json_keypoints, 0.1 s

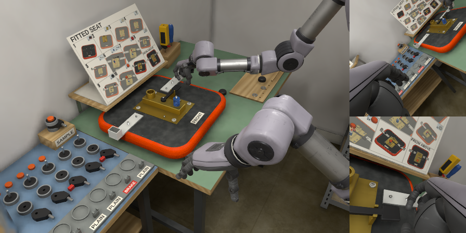R 560 -430 112, 10 0 -99, 55 -83 5, 12, tips 15 28 109, 23 65 109, 5 44 74, -11 40 66, -27 38 59. L 474 324 325, 6 6 -100, -74 67 0, 96, tips 15 12 123, 26 -105 124, 5 -106 125, -16 -106 122, -40 -102 103. Base. Camera 525 808 893, 5 -78 -62, -100 -4 -3
{"right": {"points": [548.2, -430.7, 231.7, 551.6, -416.9, 111.5, 569.2, -443.4, 113.2], "thumb": [15.1, 27.7, 108.7], "index": [22.6, 65.3, 109.3], "middle": [5.0, 43.7, 73.9], "ring": [-11.3, 40.5, 65.7], "little": [-27.1, 37.6, 59.1]}, "left": {"points": [467.6, 316.9, 444.1, 431.4, 363.2, 324.6, 517.6, 285.6, 324.6], "thumb": [15.1, 12.0, 123.1], "index": [25.9, -105.5, 124.4], "middle": [5.0, -106.2, 125.3], "ring": [-16.1, -106.3, 121.7], "little": [-39.7, -102.1, 103.2]}, "base": [0.0, 0.0, 0.000]}

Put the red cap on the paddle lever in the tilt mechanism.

{"right": {"points": [507.5, -465.5, 230.7, 520.9, -446.5, 111.9, 535.5, -474.4, 113.3], "thumb": [15.0, 27.0, 108.5], "index": [22.7, 65.5, 108.7], "middle": [5.0, 43.8, 73.5], "ring": [-11.5, 40.5, 65.8], "little": [-27.4, 37.8, 58.4]}, "left": {"points": [467.9, 316.9, 444.3, 431.7, 363.5, 324.8, 518.0, 285.9, 324.7], "thumb": [15.0, 11.9, 123.1], "index": [25.9, -105.4, 124.4], "little": [-39.7, -102.0, 103.2]}, "base": [-0.1, -0.2, 0.000]}
